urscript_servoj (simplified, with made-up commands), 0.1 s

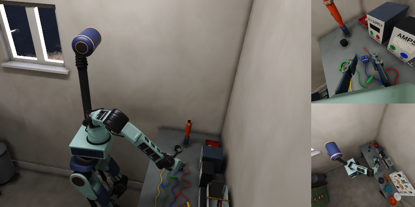R joints 57 56 39 109 -143 -31 -126, 546 -13 91, 36 67 -65, 88 -48 0, 45. Torso joints 383. Base. Camera 473 -1111 1186, -8 85 -52, 99 12 4
servoj([0.9899, 0.9718, 0.6818, 1.9017, -2.4956, -0.5352, -2.1985])
rq_move(171)
set_torso([0.383])
set_base([0.000, 0.000, 0.0000])

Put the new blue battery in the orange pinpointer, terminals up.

servoj([0.9828, 0.9886, 0.6801, 1.8968, -2.4948, -0.5213, -2.2049])
